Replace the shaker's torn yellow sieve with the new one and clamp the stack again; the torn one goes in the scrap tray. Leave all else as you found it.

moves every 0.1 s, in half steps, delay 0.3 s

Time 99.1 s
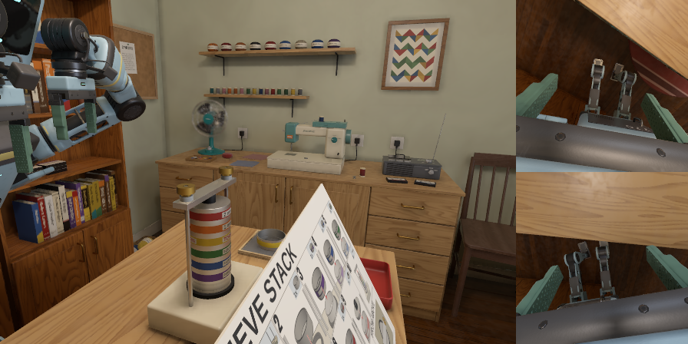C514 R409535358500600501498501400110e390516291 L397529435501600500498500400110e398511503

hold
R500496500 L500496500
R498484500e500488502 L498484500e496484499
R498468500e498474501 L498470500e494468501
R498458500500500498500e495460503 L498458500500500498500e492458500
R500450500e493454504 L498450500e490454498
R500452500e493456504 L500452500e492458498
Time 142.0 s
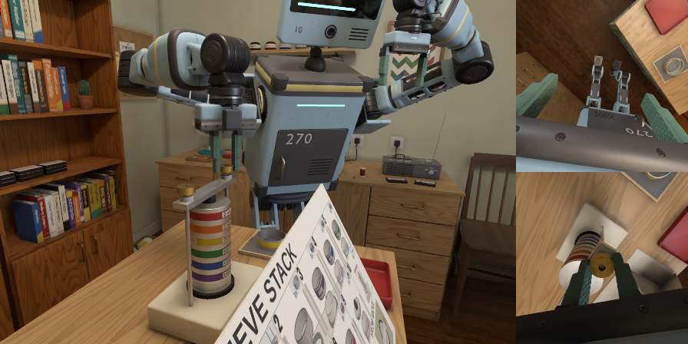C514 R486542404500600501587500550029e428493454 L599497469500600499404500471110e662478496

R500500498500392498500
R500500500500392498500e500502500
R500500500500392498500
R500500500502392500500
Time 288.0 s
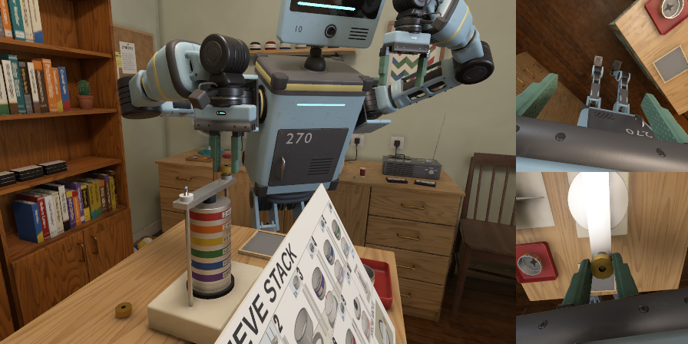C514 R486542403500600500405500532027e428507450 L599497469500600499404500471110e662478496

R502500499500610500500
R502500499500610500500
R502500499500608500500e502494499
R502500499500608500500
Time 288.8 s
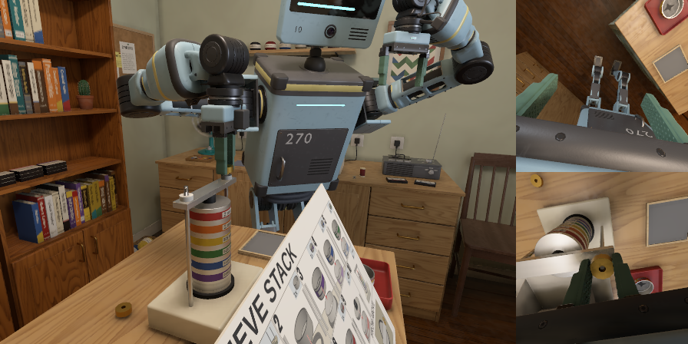C514 R486542404500600500540500592027e428506451 L599497470500600499404500471110e662478496

R501500496498610500500
R501500494498608501500
R501500494498610501500e500496500
R501500494498610501500
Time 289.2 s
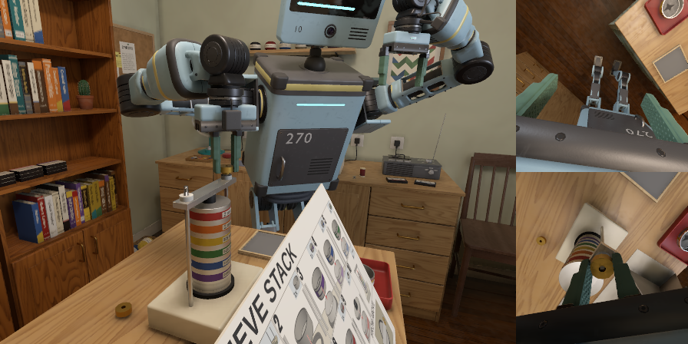C514 R486542404500600501595500531027e428506451 L599497470500600499404500471110e662478496

R499500496498610501500
R499500496498610501500e497494503
R499500496500610502500
R499500496500608502500
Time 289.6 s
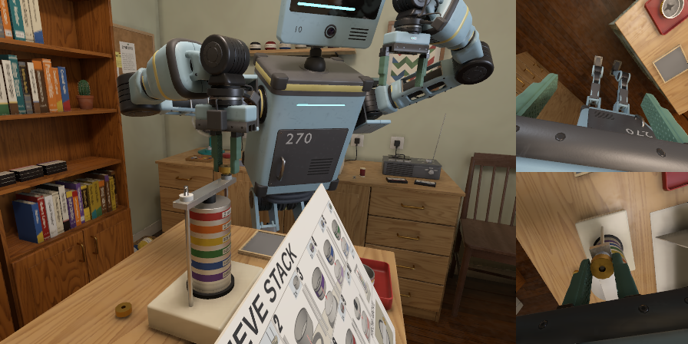C514 R486542404501600501587500451027e428505451 L599497470500600499404500471110e662479496

R499500496500610502500
R499500498500602502500
R499500498500564502500
hold
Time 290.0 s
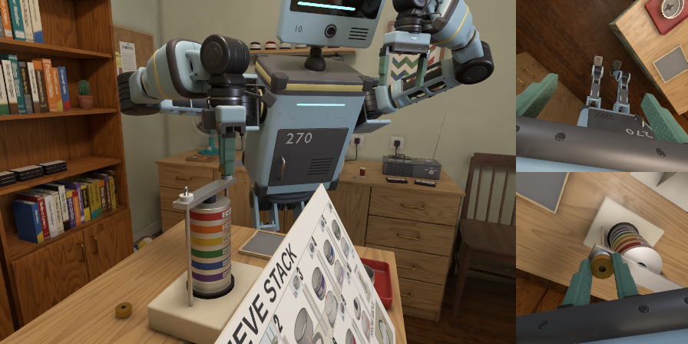C514 R486542404501600500523500403027e428505451 L599497470500600499404500471110e662478496

hold
R499500498500500502500
R499500498500498502515
R499500498500492502510
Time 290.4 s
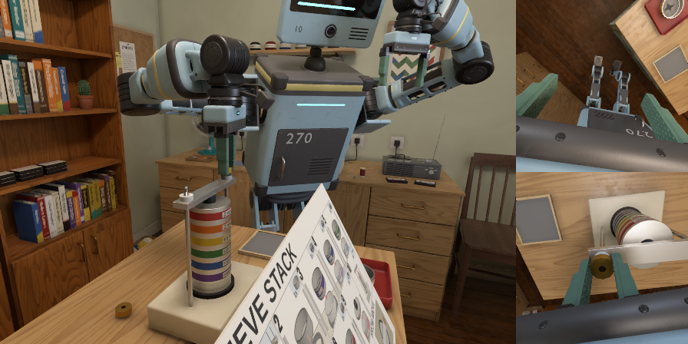C514 R486542403501600500474500403027e428505451 L599497469500600499404500471110e662478496

R498500500500478502500e502492499
R500500500500444500500
R500500502500410500500
R498500501500394500500
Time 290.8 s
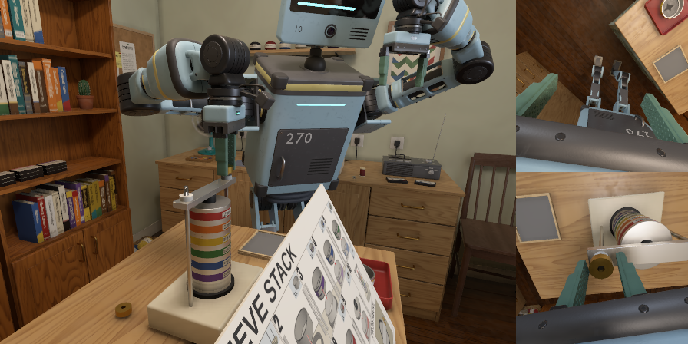C514 R486542403500600500478500402037e428505451 L599497469500600499404500471110e662478496

R500500500500392500500
R500500498500390500500e502498499
R500502500500390502500
R500500500500392500500
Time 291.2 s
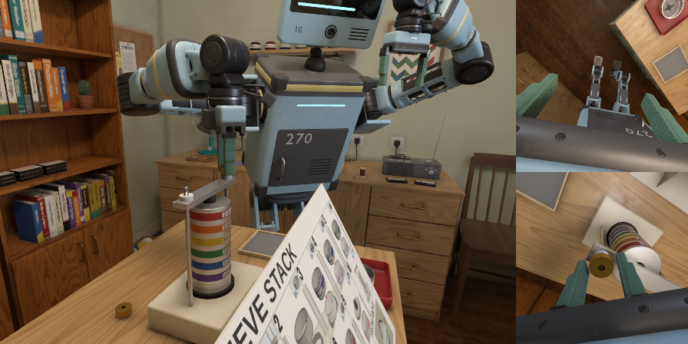C514 R486542403500600500544500410037e427505451 L599497469500600499404500471110e662478496

R500502500502392500500
R500500500500390500500e500498500
R500500500500390500500
R500498500500392500500
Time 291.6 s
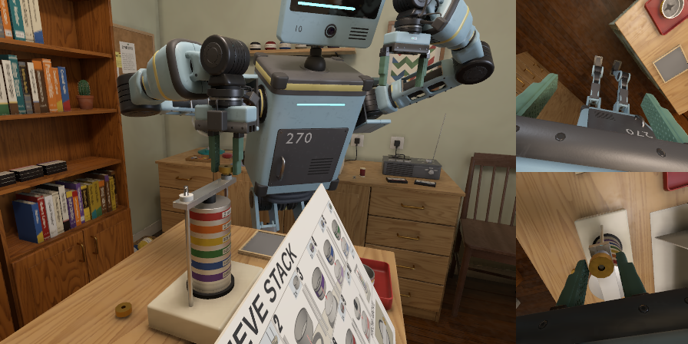C514 R486542403500600500596500472037e428506451 L599497469500600499404500471110e662478496

R500500500500392500500
R500502500500390500500
R500500500500390500500e500498500
R500498500500392500500
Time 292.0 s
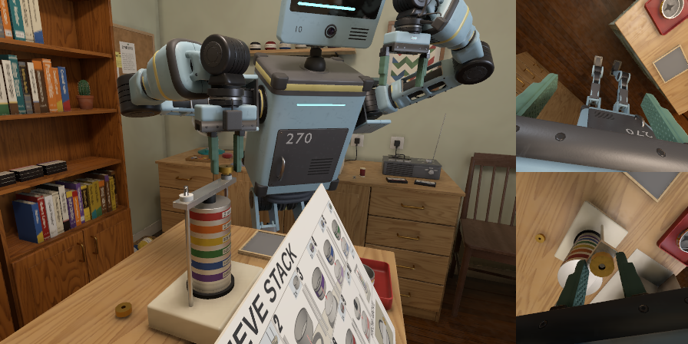C514 R486542403500600500585500553037e428506451 L599497469500600499404500471110e662478496

R500498500500392500500
R500500500500390500500
R500500500500390500500e502498499
R500502500502392500500
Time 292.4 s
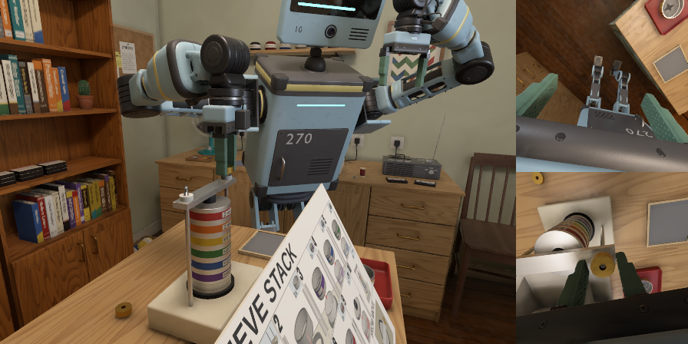C514 R486542403500600500518500598037e428506451 L599497469500600499404500471110e662479496

R500500500502392500500
R500502500500390500500
R500500500500390500500
R500500500500392500500e500496500
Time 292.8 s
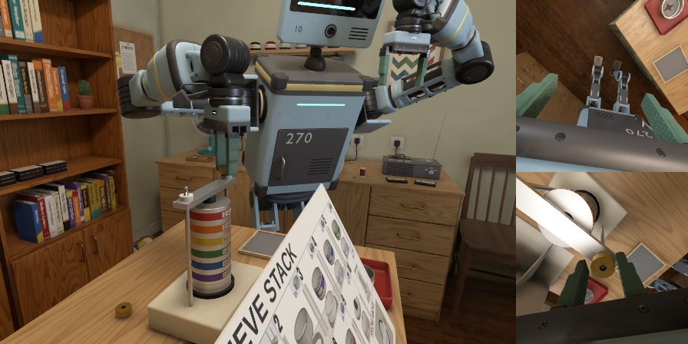C514 R486542403500600500440500580037e428507451 L599497469500600499404500471110e662478496

R500500500500392500500
R500498500500390500500
R500500500502398500478
R500500500502444500500
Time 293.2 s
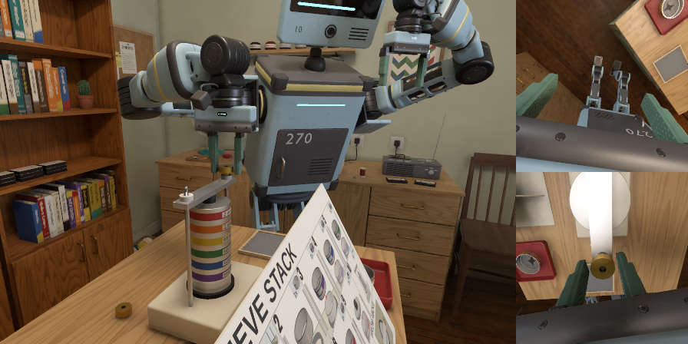C514 R486542403500600500400500509037e428507450 L599497469500600499404500471110e662478496

R500500500500500500500
R500500500498554500500
R500500500500592500500e497492503
R500500500500606500500
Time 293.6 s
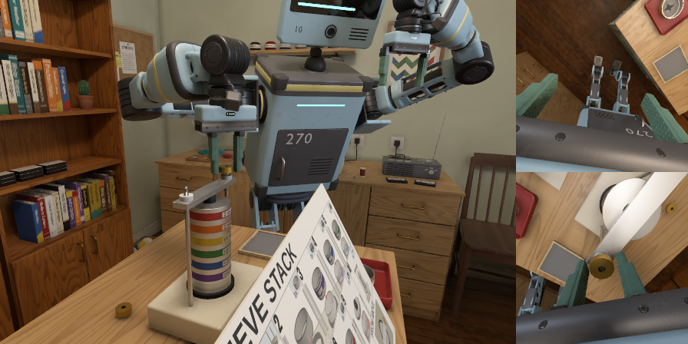C514 R486542403500600500410500456037e428508450 L599497469500600499404500471110e662478496

R500500500500608500500
R500500500500608500500
R500500500500610500500
R502500500500610500500
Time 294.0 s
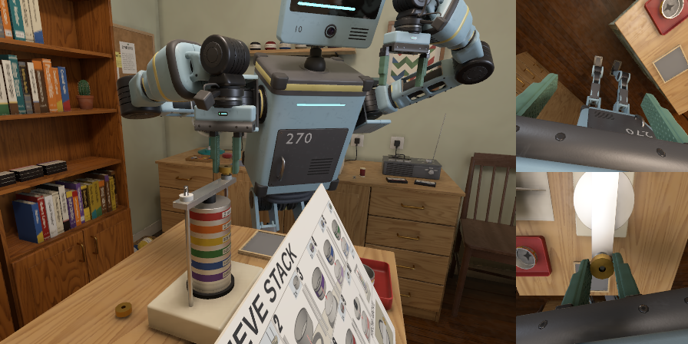C514 R486542403500600500402500522028e428507451 L599497469500600499404500471110e662478496

R502500500500610500500e500496500
R502500499500608500500
R502500499500608500500
R502500499498610500500e497494503
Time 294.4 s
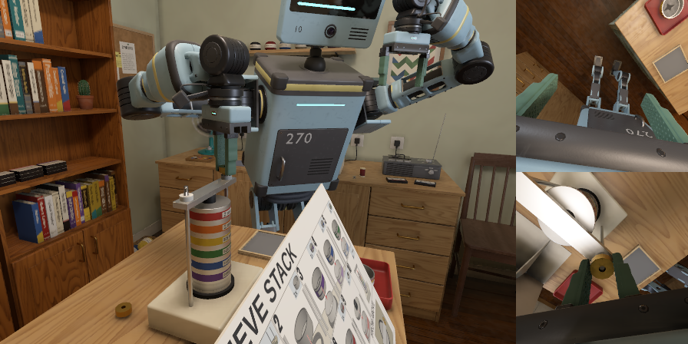C514 R486542403500600500451500587028e428507450 L599497469500600499404500471110e662478496

R502500499498610500500
R503500497500610500500
R503500497500610500500
R503500497498608501500
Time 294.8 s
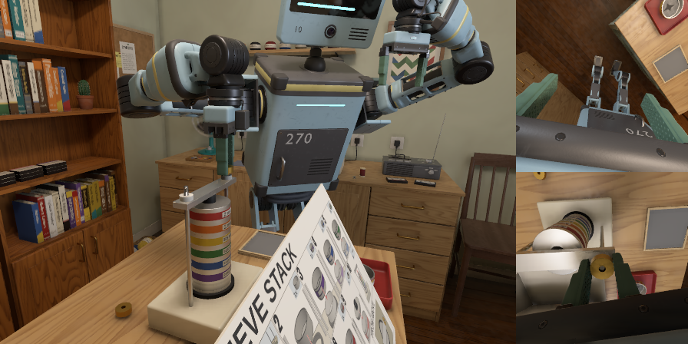C514 R486542404500600500531500595028e428506451 L599497470500600499404500471110e662478496

R501500496498608501500e497492503
R501500496498610500500
R500500498498610500500
R500500498500610500500
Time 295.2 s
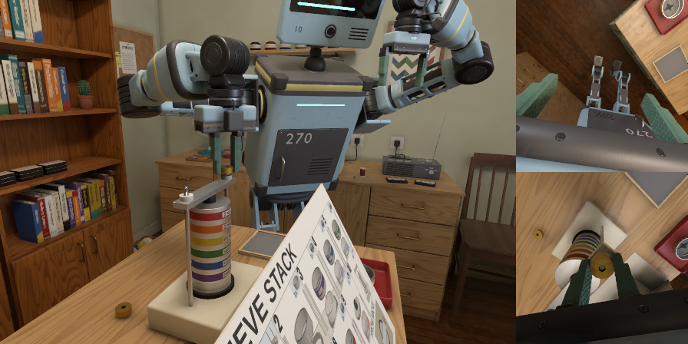C514 R486542404500600500591500542028e428506451 L599497470500600499404500471110e662478496

R500500498500608500500
R500500498498608500500e497494503
R500500498498610500500
R500500498500610500500
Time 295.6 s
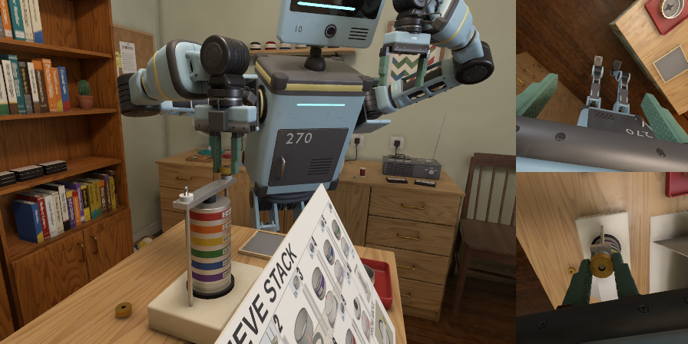C514 R486542403500600500592500460027e428506451 L599497469500600499404500471110e662478496

R500500498500610500500
R500500498500610502500
R500500498500602502500e500494500
R500500498498562500500
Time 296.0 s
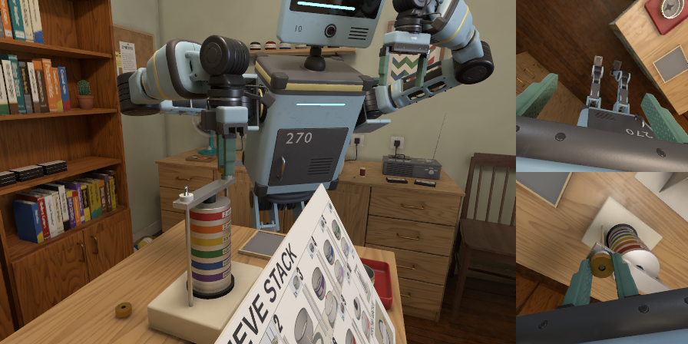C514 R486542404500600500533500405027e428505451 L599497470500600499404500471110e662478496

R500500498498522500500
hold
hold
R500500498500492500515
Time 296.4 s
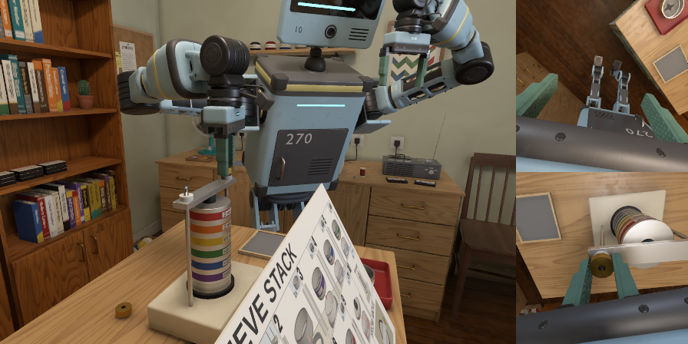C514 R486542404500600500474500403027e427505451 L599497469500600499404500471110e662479496

R500500498500478500510
R500500498498442500500
R500502500500408500500
R500500500500394500500
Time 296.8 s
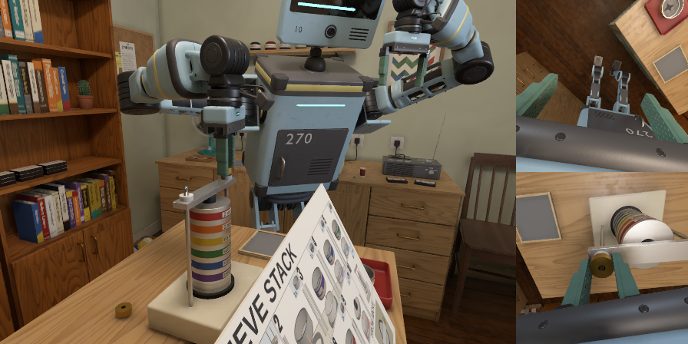C514 R486542403500600501478501403035e428504451 L599497469500600499404500471110e662479496

R500500500500390500500e500500500
R500500500500390500500
R500500500500392500500
R500502500500390500500e500500500
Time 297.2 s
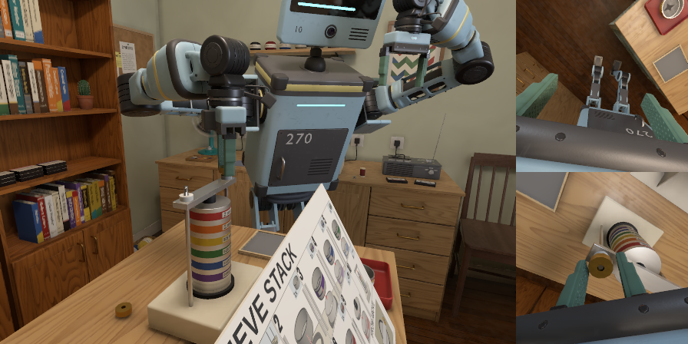C514 R486543403500600500544500410037e428505451 L599497469500600499404500471110e662479496

R500500500500390500500
R500498500500392500500
R500500500500392500500
R500500500500390500500e500498500
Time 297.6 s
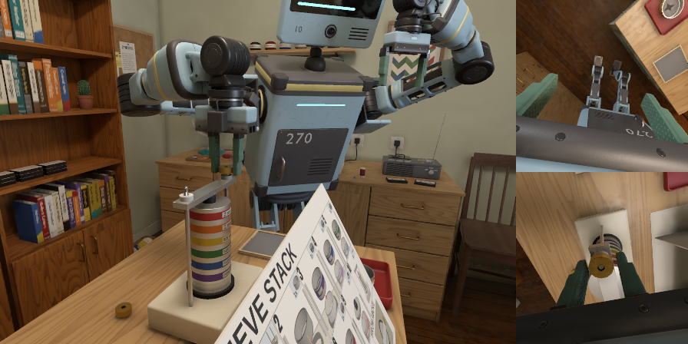C514 R486543403500600500596500473037e428506451 L599497469500600499404500471110e662478496

R500500500500390500500
R500500500500392500500
R500500500500392500500
R500502500500390500500
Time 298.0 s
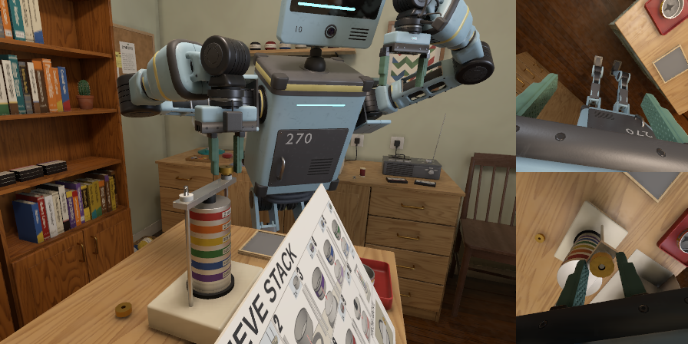C514 R486543403500600500585500553037e428506451 L599497469500600499404500471110e662479496

R500500500500390500500e502498499
R500500500502392500500
R500500500502392500500
R500502500500390500500
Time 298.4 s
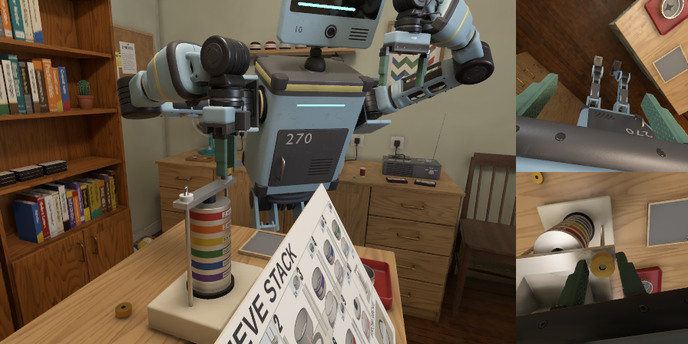C514 R486543403500600500518500598037e428507451 L599497469500600499404500471110e662478496

R500500500500390500500e500498500
R500498500500390500500
R500498500500392500500
R500500500500392500500
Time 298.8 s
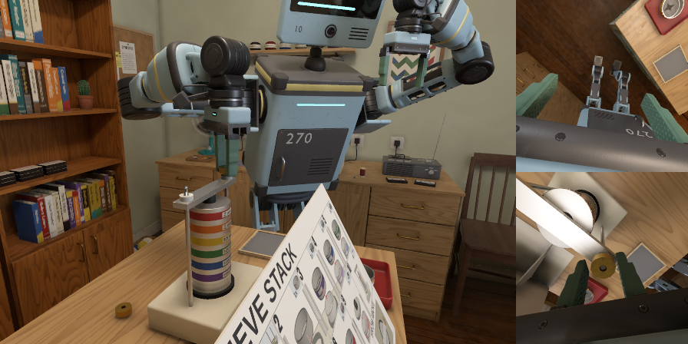C514 R486543403500600500439500580037e428507450 L599497469500600499404500471110e662478496

R500500500502392500500
R500500500502390500500e500496500
R500502500500400500478
R500500500500444500500
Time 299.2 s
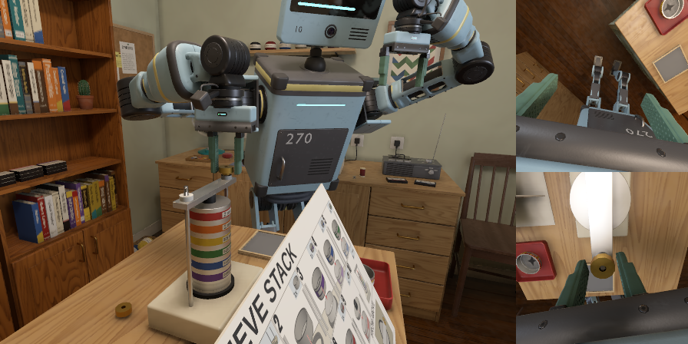C514 R486542403500600500400500509037e428508450 L599497469500600499404500471110e662478496

R500500500500498500500
R500500500500554500500
R500500500500592500500
R500500500500608500500
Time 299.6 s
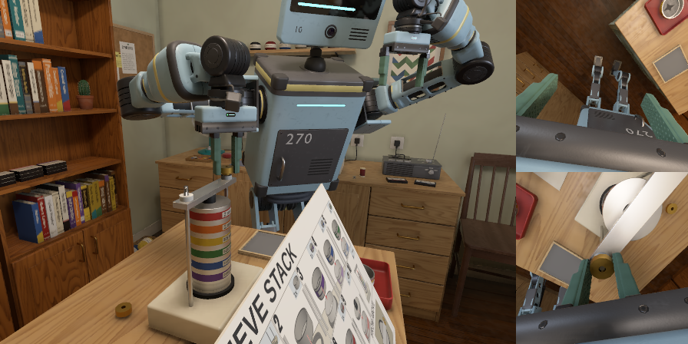C514 R486543403500600500410500455028e428508450 L599497469500600499404500471110e662479496

R500500500500610500500e497494503
R500500500500608500500
R500500500498608500500
R500500500498610501500
